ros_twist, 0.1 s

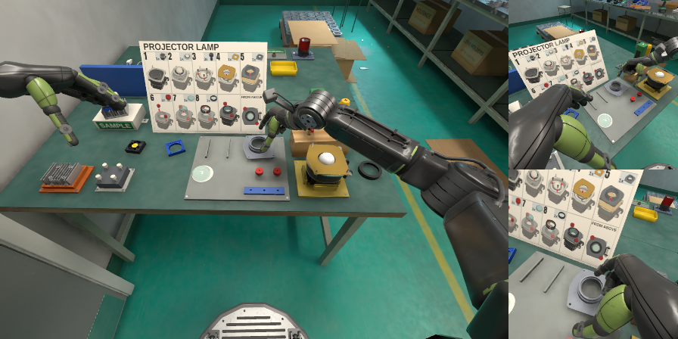R 591 -33 102, -2 47 -88, 100 2 -1, 58, tips 15 -2 124, 15 96 125, 6 44 74, -10 40 66, -21 39 59. L 440 293 287, -21 -54 -82, -93 36 1, 96, tips 15 12 123, 21 -106 124, 4 -106 125, -13 -107 122, -28 -104 102. Base. Head -1 51. Camera 99 1 553, 63 -1 -78, -2 -100 0

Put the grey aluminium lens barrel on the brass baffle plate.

right_twist: {linear: {x: 0.148, y: 0.026, z: -0.097}, angular: {x: 0.19, y: 0.04, z: 0.10}}
right_gripper: {position: 0.057}
right_thumb: {thumb_x: 0.000, thumb_y: 0.000, thumb_z: 0.000}
right_index: {index_x: 0.000, index_y: 0.000, index_z: 0.000}
right_middle: {middle_x: 0.000, middle_y: 0.000, middle_z: 0.000}
right_ring: {ring_x: 0.000, ring_y: 0.000, ring_z: 0.000}
right_little: {little_x: 0.000, little_y: 0.000, little_z: 0.000}
left_twist: {linear: {x: 0.000, y: 0.000, z: 0.000}, angular: {x: 0.00, y: 0.00, z: 0.00}}
left_gripper: {position: 0.096}
left_thumb: {thumb_x: 0.000, thumb_y: 0.000, thumb_z: 0.000}
left_index: {index_x: 0.000, index_y: 0.000, index_z: 0.000}
left_middle: {middle_x: 0.000, middle_y: 0.000, middle_z: 0.000}
left_ring: {ring_x: 0.000, ring_y: 0.000, ring_z: 0.000}
left_little: {little_x: 0.000, little_y: 0.000, little_z: 0.000}
cmd_vel: {linear: {x: 0.000, y: 0.000}, angular: {z: 0.00}}
head: {pan: 0.00, tilt: 0.00}
